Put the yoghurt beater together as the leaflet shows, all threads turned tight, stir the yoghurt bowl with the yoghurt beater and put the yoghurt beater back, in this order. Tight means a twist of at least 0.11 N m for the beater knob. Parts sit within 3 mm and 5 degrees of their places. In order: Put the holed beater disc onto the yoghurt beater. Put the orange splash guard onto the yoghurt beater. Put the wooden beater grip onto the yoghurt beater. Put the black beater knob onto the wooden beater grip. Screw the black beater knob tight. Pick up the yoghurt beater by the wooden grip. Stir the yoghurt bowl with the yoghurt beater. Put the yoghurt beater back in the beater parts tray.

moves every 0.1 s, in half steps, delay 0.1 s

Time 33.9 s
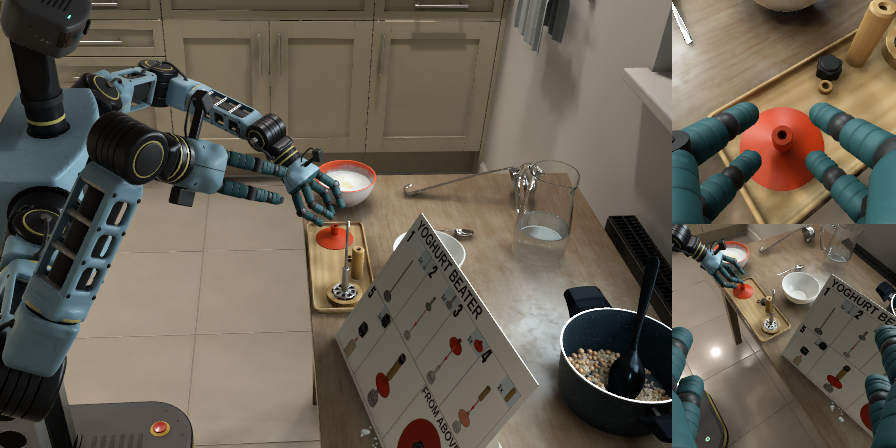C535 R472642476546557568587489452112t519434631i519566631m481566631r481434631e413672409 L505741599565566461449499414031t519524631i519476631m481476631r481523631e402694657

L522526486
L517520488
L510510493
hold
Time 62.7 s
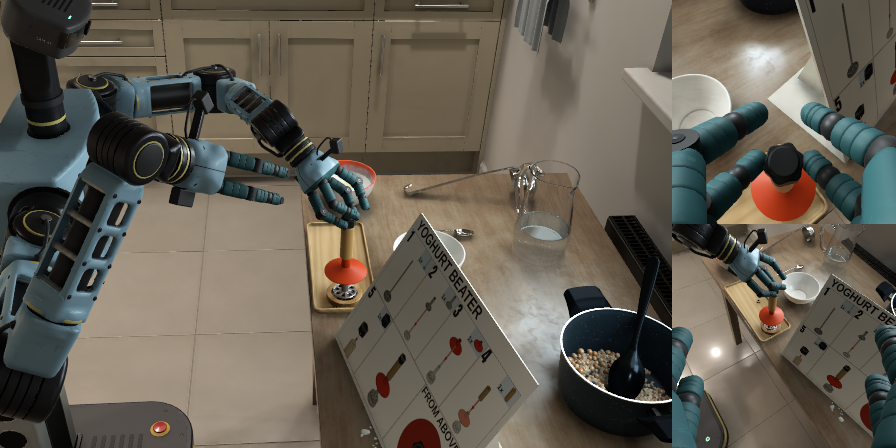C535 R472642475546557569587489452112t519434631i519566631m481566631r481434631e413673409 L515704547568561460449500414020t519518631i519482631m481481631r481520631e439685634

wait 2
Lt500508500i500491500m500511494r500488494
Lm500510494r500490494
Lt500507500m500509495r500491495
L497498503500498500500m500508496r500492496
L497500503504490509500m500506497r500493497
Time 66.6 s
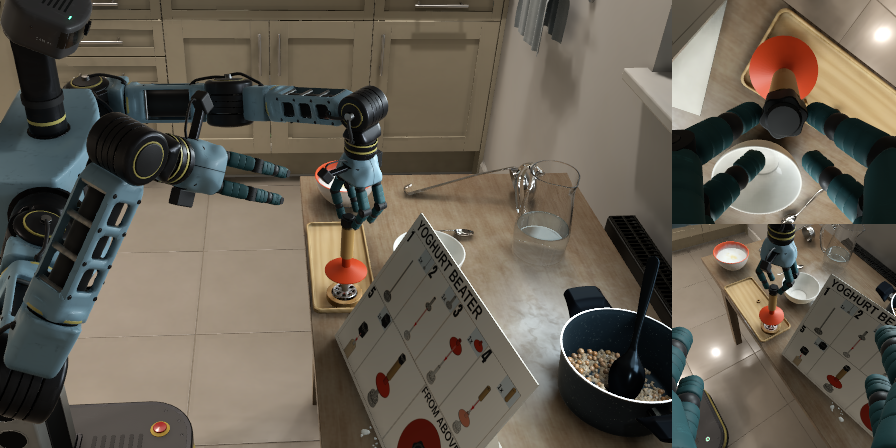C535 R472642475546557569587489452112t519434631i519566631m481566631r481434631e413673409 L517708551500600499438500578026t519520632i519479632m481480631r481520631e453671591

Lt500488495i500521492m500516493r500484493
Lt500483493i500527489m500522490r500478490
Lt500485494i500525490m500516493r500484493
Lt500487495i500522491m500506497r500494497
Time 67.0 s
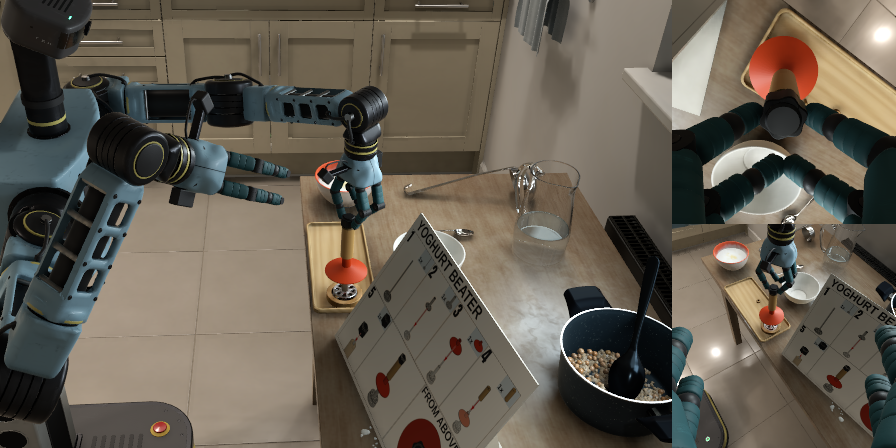C535 R472642475546557569587489452112t519434631i519566631m481566631r481434631e413673409 L517708551499600499438500579023t519519631i519480631m481494626r481506626e453671591

L496500502t500488496i500520493m500504499r500497499
Lt500489496i500519493m500502499r500498499
L496502502500508500500i500518493r500498499
L500502496500550500500t500490497i500517494m500501499r500499500
L503502488500598500500
L505502481500634500500t500491497r500499500
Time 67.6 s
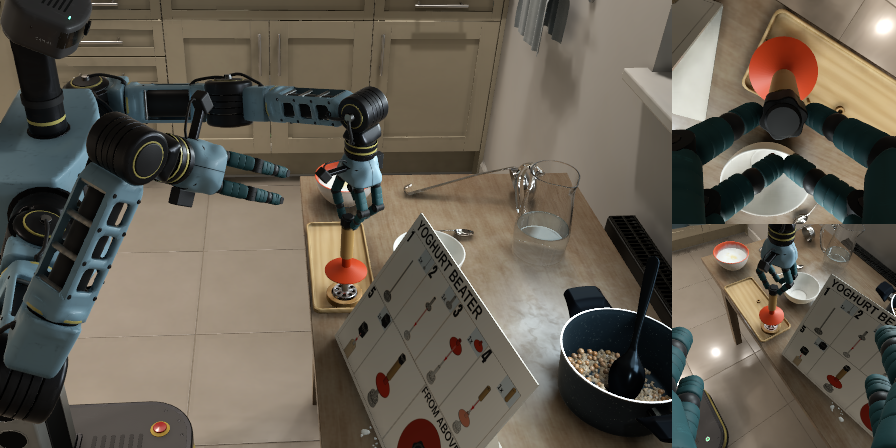C535 R472642475546557569587489452112t519434631i519566631m481566631r481434631e413673409 L517708551499600499450500587023t519519631i519480631m481493627r481507627e453671590

L501502478499648498500m500501500
L497502477499652498500i500516495
L491502480499654498500
L486502482501654497500i500517494
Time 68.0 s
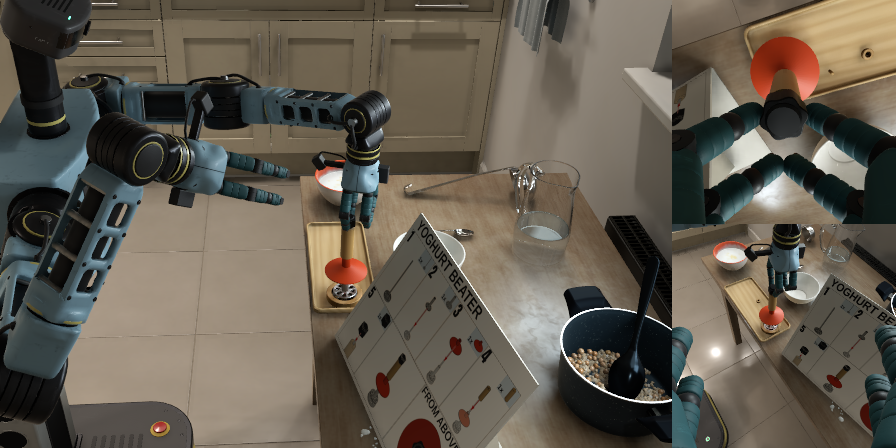C535 R472642475546557569587489451112t519434631i519566631m481566631r481434631e413673409 L517708547499600499532501595023t519519631i519480631m481493627r481507627e452669585

L482502484501652497500
L477502488500652500500e503512512
L475502491500652500500e505514517
L475502498500654500500
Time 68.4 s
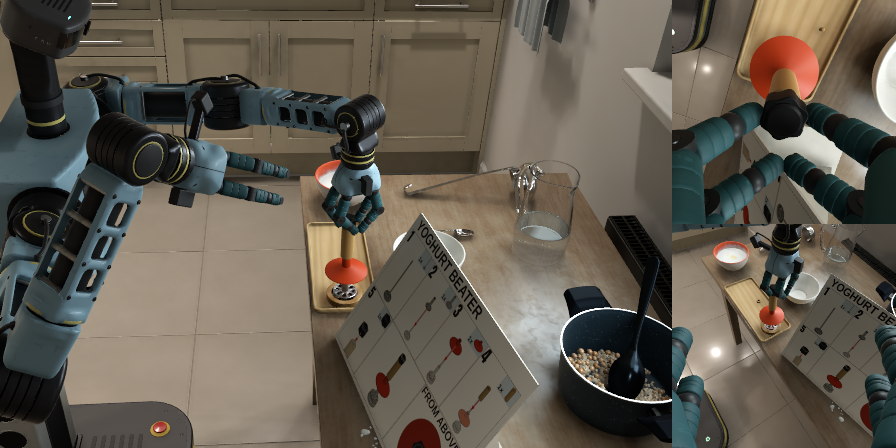C535 R472642475546557569587489452112t519434631i519566631m481566631r481434631e413673409 L515708544499600500594500534023t519519631i519480631m481493627r481507627e453669585

L473502503500654500500
L475502508500654500500
L475502513500652500500
L479502518498652501500
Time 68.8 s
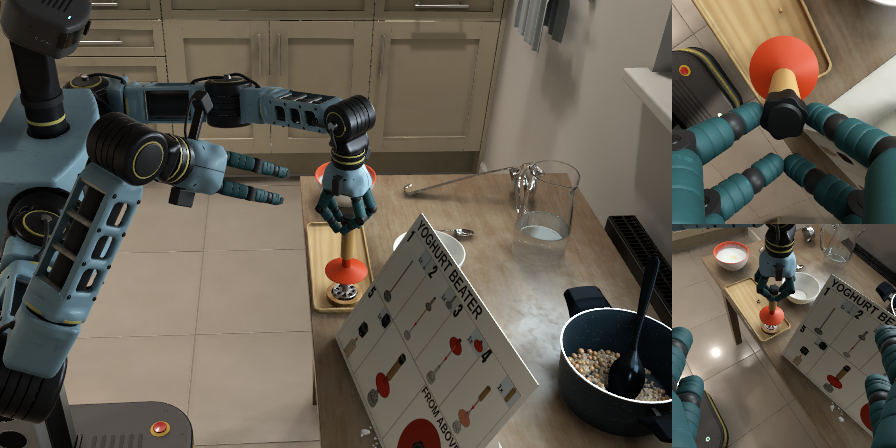C535 R472642475546557569587489452112t519434631i519566631m481566631r481434631e413673409 L511709544501600501586500448023t519519631i519480631m481493627r481507627e453671590

L483502520499654503500
L489502524499654503500
L491502525501654502500
L498502527500652500500
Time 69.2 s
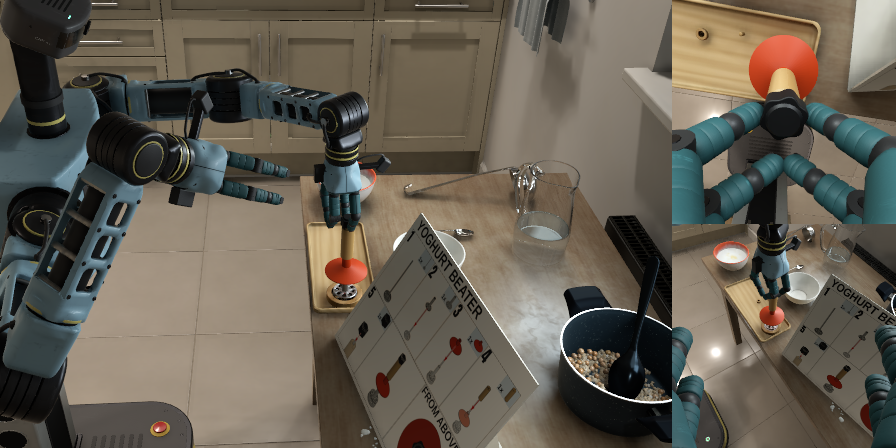C535 R472642475546557569587489452112t519434631i519566631m481566631r481434631e413673409 L508709547501600500513500401023t519519631i519480631m481493627r481507627e453672597

L502502525500654500500
L508502525500652500500
L513502521501654502500
L518502516501652502500
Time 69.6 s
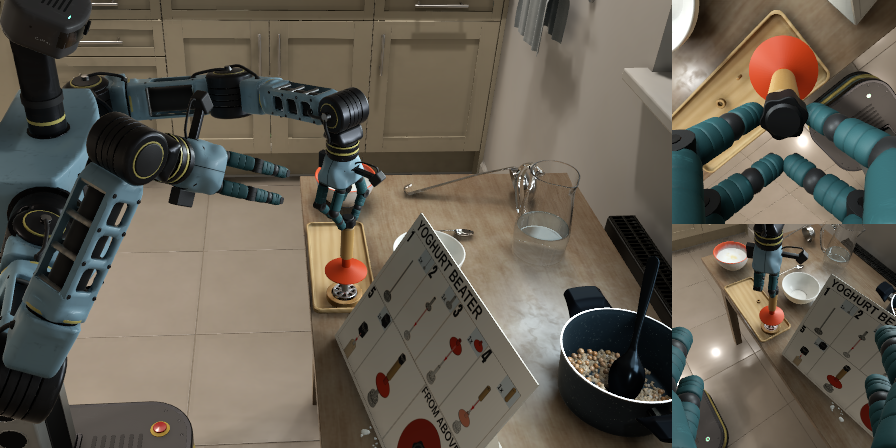C535 R472642475546557569587489452112t519434631i519566631m481566631r481434631e413673409 L509709551501600500431501427023t519519631i519480631m481493627r481507627e453671600

L520502511501654502500
L520502507500654500500
L520502502500646500500
L514502503500604500500
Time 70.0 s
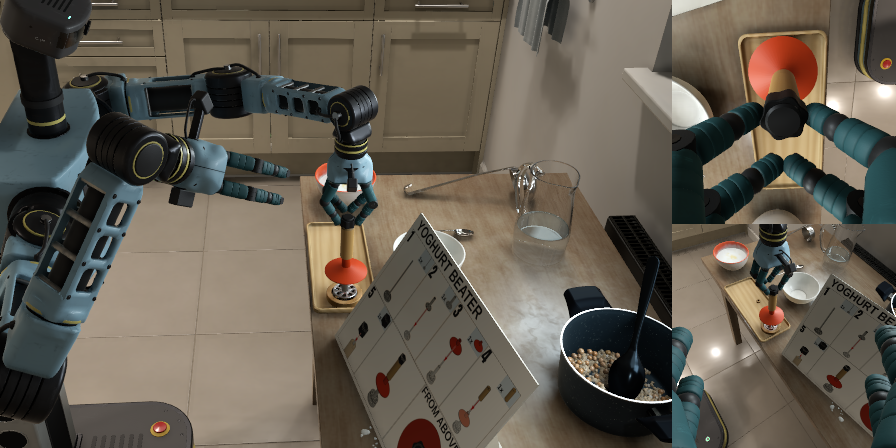C535 R472642475546557569587489451112t519434631i519566631m481566631r481434631e413672409 L513709553500600499400500508023t519519631i519480631m481493627r481507627e453670598

hold
hold
hold
hold
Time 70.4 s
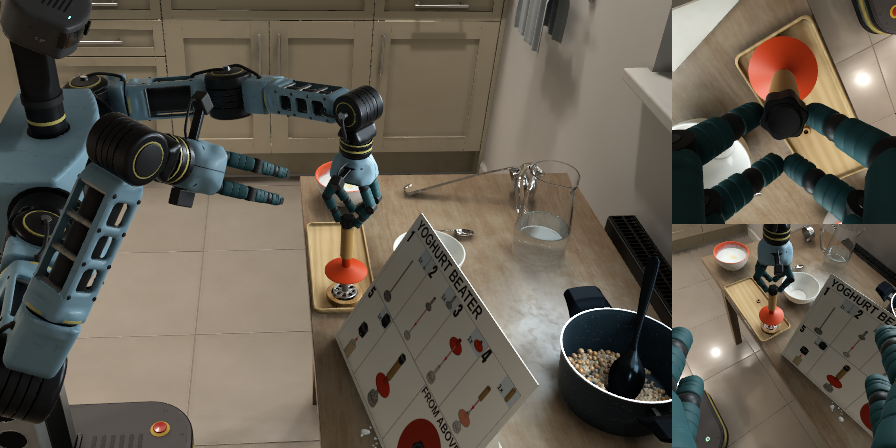C535 R472642475546557569587489452112t519434631i519566631m481566631r481434631e413673409 L515709552500600499409500541023t519519631i519480631m481493627r481507627e453669596

hold
Lt500495499i500509498r500499500
L496498502t500501500i500501500m500501500r500501500
Lt500502500i500498500m500498500r500502500
L496498502500492500500t500504500i500496500m500495500r500504500
L491498504500452500500t500507500i500493500m500487502r500512502
L482498503500404500500t500506500i500493500m500486503r500514503e500512515
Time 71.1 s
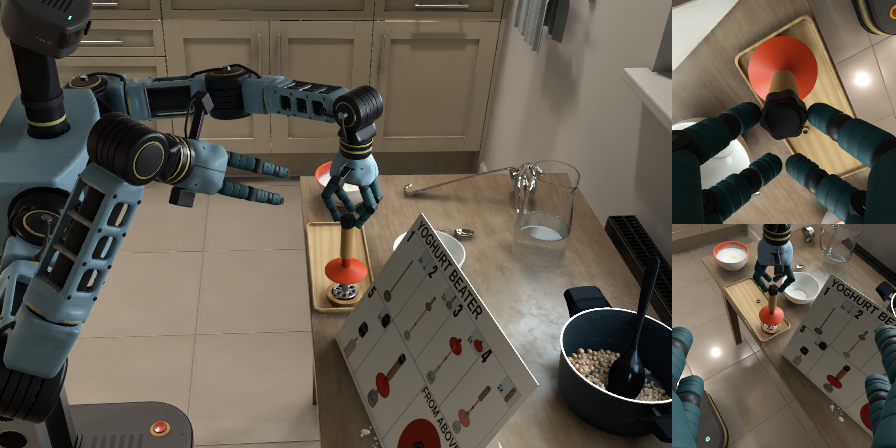C535 R472642475546557569587489452112t519434631i519566631m481566631r481434631e413673409 L515709552500600499408500539030t519523631i519477631m481490627r481510627e453669596

L475498502500368500500t500502500i500497500m500488503r500513503
L473500498500352500500m500492502r500509502
L475500493500348500500i500501500m500495501
L477498488500348500500r500503501
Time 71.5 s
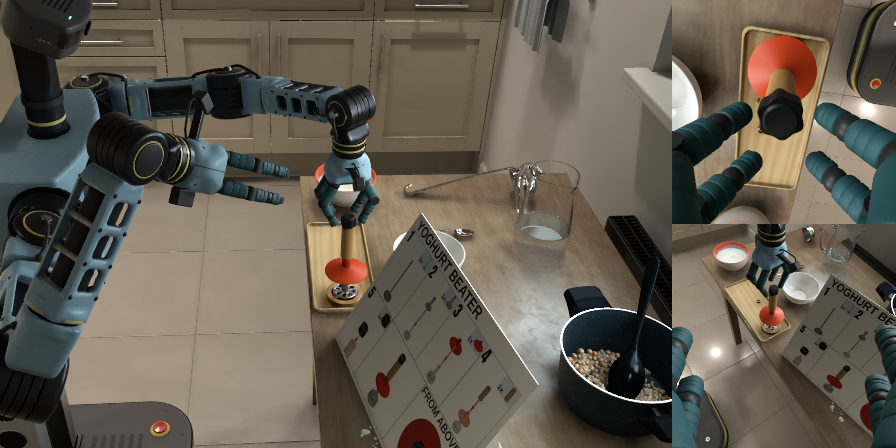C535 R472642475546557569587489452112t519434631i519566631m481566631r481434631e413673409 L511708552500600500406500466038t519527631i519472631m481476630r481524630e453671599

L482498484500348500500m500498501
L486498482500348500500
L491500480500348500500
L495500478500348500500
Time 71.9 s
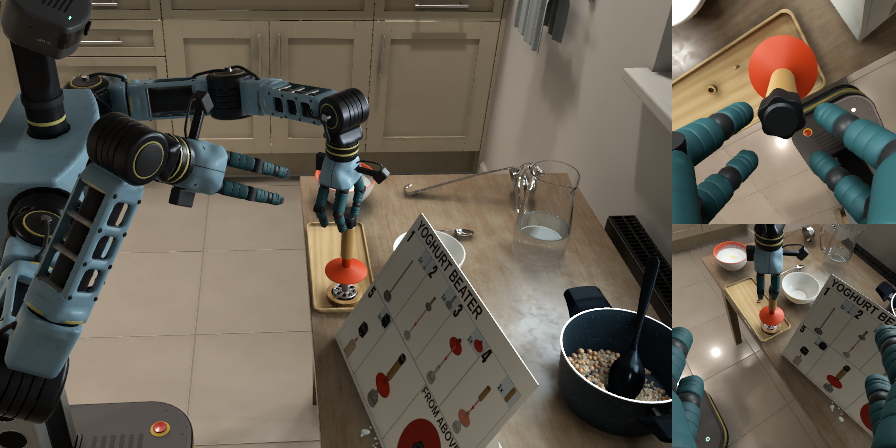C535 R472642475546557569587489452112t519434631i519566631m481566631r481434631e413673409 L509708549500600500468500405038t519526631i519473631m481474631r481526631e453671600

L501500478500348500500
L506498478500350500500
L510498483500350500500e501504461
L513498486499348498500
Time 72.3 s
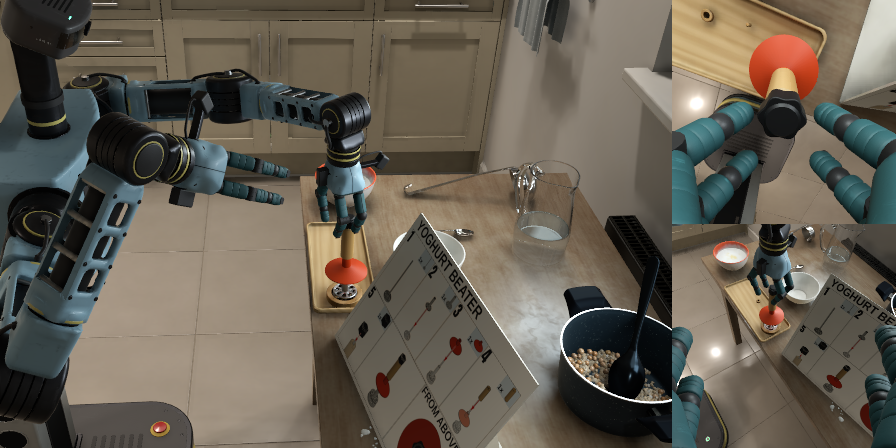C535 R472642475546557569587489452112t519434631i519566631m481566631r481434631e413673409 L509708545500600501553501415038t519526631i519473631m481474631r481526631e453671595

L518500490501348497500
L520500496502348499500
L522500500500350500500
L521498504500348500500
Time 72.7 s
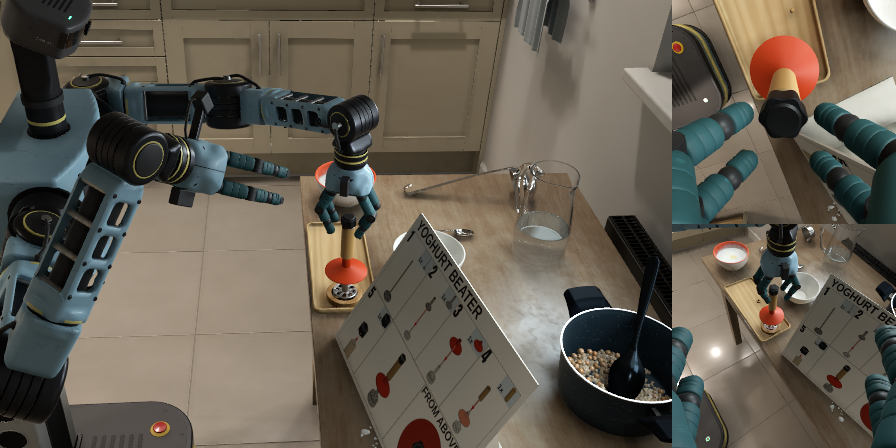C535 R472642475546557568587489452112t519434631i519566631m481566631r481434631e413673409 L513708543499600501599501489038t519526631i519473631m481474631r481526631e453671589

L520498511499348498500
L516498517501348497500
L513500521502350499500
L508500523500350500500
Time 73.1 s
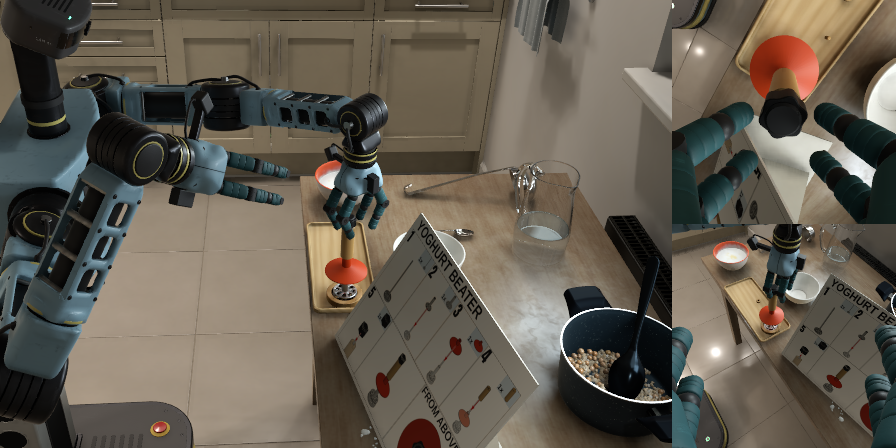C535 R472642475546557569587489452112t519434631i519566631m481566631r481434631e413673409 L516708545499600500571500570038t519526631i519473631m481474631r481526631e452669584

L504498524500348500500
L498498527500348500500
L492500527500348500500
L489500524500358500500t500494500i500506500m500506500r500495500
